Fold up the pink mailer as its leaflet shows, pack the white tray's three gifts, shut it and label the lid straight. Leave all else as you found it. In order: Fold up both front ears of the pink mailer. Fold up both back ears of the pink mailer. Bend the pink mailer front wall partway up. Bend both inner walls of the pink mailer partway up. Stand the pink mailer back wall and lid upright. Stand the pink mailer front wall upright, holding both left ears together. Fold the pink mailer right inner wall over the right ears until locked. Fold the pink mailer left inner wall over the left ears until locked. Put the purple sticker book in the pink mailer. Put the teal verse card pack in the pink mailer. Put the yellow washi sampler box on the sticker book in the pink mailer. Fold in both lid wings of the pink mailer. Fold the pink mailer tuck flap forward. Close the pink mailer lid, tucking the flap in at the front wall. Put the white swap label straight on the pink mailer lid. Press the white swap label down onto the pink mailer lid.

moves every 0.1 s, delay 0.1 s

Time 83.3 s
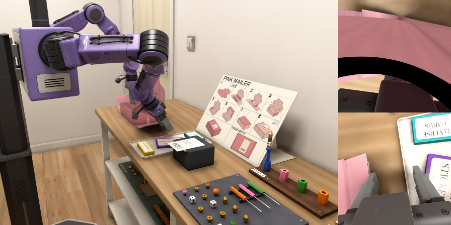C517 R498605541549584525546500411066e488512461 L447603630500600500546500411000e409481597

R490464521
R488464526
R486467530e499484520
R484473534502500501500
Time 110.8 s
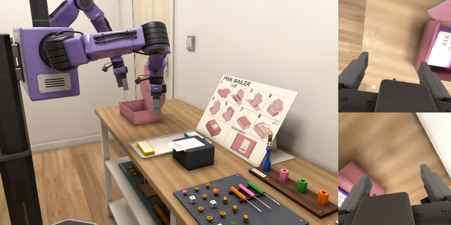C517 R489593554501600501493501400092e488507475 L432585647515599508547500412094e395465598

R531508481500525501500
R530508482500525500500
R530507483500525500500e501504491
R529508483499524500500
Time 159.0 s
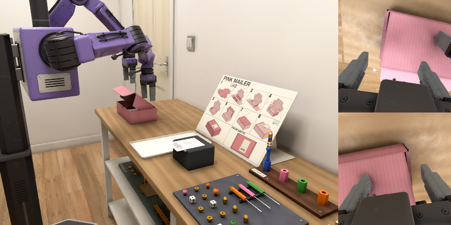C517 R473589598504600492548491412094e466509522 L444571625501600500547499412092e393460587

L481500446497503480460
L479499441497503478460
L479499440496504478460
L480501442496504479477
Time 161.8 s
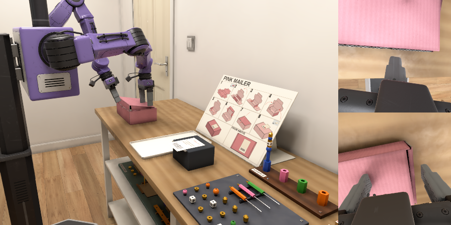C517 R470596596504600493546492411094e467512521 L432591597539592492538477410000e379463612

R500510500 L486479527501499507500
L487479529501499508500
R501493500 L487479530501499508500
R501478500 L488480529500499508500
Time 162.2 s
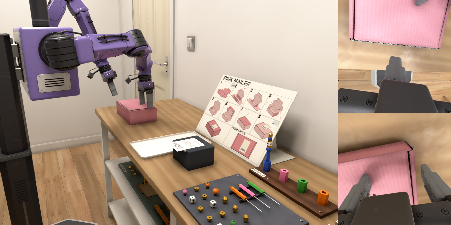C517 R470598596504600493546492412094e466513522 L427584606531595494540481410000e374456604

R501476500 L491486521
Re502494498
hold
L500500500501500501500
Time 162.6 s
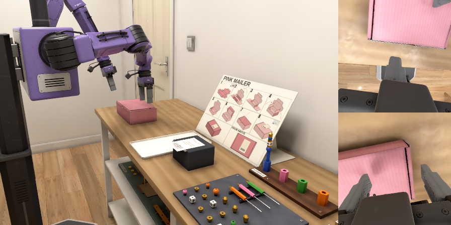C517 R470592596504600493546491412094e467509521 L424580612527596493541482411000e372454601

hold
hold
hold
Re501503500
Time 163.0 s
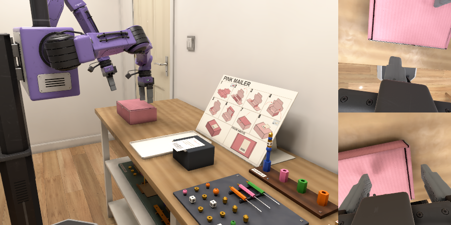C517 R470592596504600493546491412094e467509521 L425580612526596494542483411000e372454600

Re505511496
R500500500e507517495
Re508523495
R500494487501500501460e519514479 L507505499
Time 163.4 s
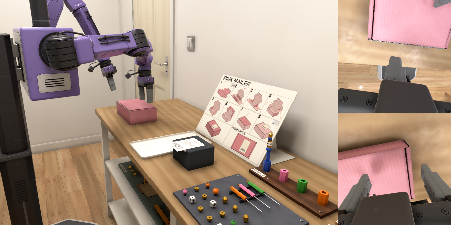C517 R470592596504600492546491412094e469514519 L425580612526596494542483411000e372454600

R501484464504501502460e535496456 L517515496499500502500
R503478442505497499460e542477438 L528523494498500503500
R509482430502490492471e536470435 L535529491498500504500
R513490429498483484500e524473446 L535531491498500504500
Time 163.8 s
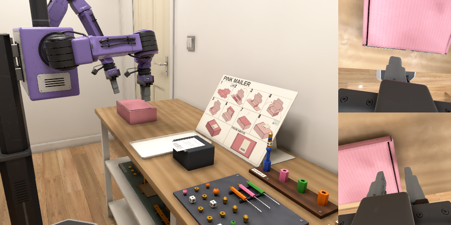C517 R472586581507600497549494413025e480510502 L432586610523597492542483411000e383459602

R516499436493478477500e514478460 L528533492
R518504444490475473500e507482474 L519530496499500502500
R519507449489474471500e504484480 L509524498
R520507451489474471500e502485484 L504516499
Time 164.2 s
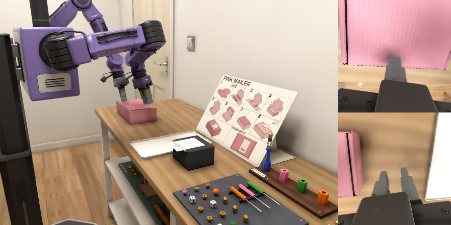C517 R477587561536593495565471430025e484503491 L440597608520598491543483411000e394467603

R521506450490474471500e501487485 L501511499
R520505450489474470500e502491486 L500508499
R520505450490475470500e502494487 L500506500
R518505450489475470500e502497490 L500505500
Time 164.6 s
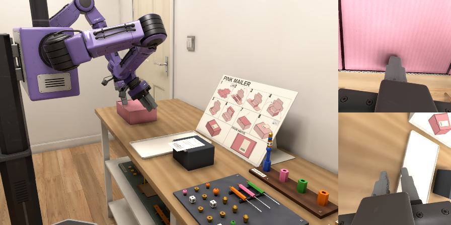C517 R484588545566575501568441455025e485500485 L440600608520598491542483411000e396470604

R517505448490475470500e501499492
R515505446490475469500e502503495 L501496500
R513504443491476469500e502508498 L503481501
R511503440491476469500e504516496 L513470502
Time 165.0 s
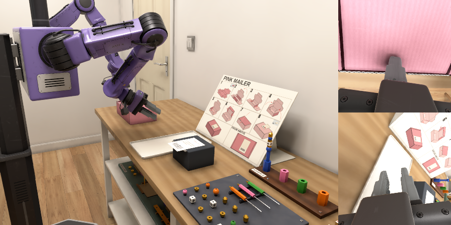C517 R489590529584553514554419478025e486500483 L440599608520598491542483411000e396470604

R509502435491476469500e506526489 L529469504
R505502430491477472500e509530471 L544476505e512500479
R502502424491480478500e508526460 L554482507e520510482
R501502419492485487500e505514461 L559486508e523515485
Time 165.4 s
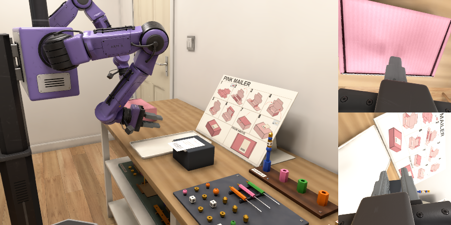C517 R492591505590522536524403500025e488509476 L452589610520598491543483411000e397467596

R501501415492490496500e501500473 L559486508e524519489
R506502414492494504500e499490496 L549488507e520518492
R515505415490497512500e497489528 L531492505e512512496
R521505428490499514500e495493541 Le505506499
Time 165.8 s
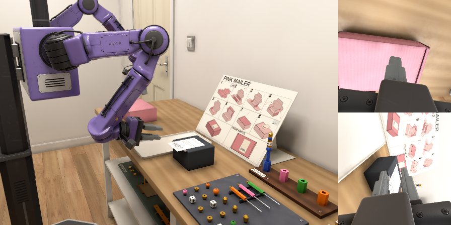C517 R493592476586527544525404511025e488508473 L470585612519598491543484411000e404473593

R518502454e496498532
Re498500518
hold
R502500497499501500500
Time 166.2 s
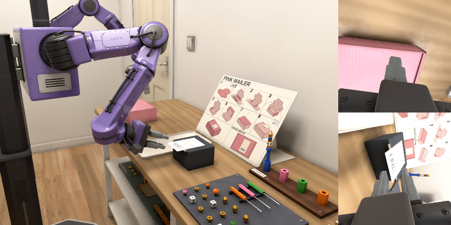C517 R497593465583537542533407517025e487507481 L471585612520598491543483411000e404473593

R501500499
hold
hold
R504505503503501495500
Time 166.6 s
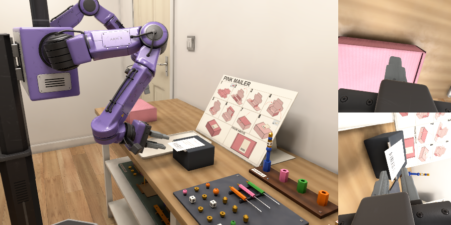C517 R497593465583537542533407517025e487507482 L471585612520598491542483411000e404473593

R508510505506501489500
R513512507508502485500
R517512507507501485500
R520508509505501490500
